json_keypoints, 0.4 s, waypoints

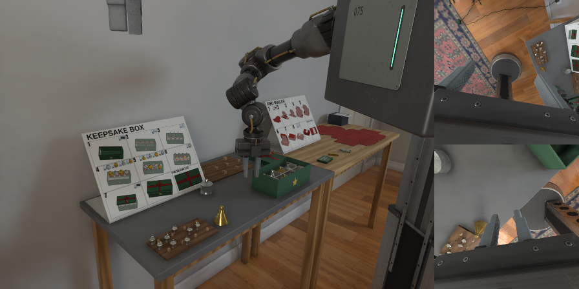R 275 -354 133, 0 0 -100, -100 -6 0, 28. L 571 118 573, 1 0 -100, 0 -100 0, 110. Base. Camera 484 585 546, -9 -95 -31, -100 9 3
{"right": {"points": [275.2, -354.6, 252.9, 298.8, -352.6, 132.8, 251.2, -355.6, 132.9]}, "left": {"points": [570.8, 117.9, 692.8, 571.4, 52.9, 572.8, 571.6, 182.9, 572.8]}, "base": [0.0, 0.0, 0.000]}

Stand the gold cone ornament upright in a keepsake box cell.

{"right": {"points": [383.9, -264.6, 229.9, 407.5, -262.9, 109.9, 359.9, -265.9, 110.0]}, "left": {"points": [570.2, 117.9, 693.3, 570.9, 53.0, 573.2, 571.1, 183.0, 573.3]}, "base": [0.0, 0.0, -0.001]}
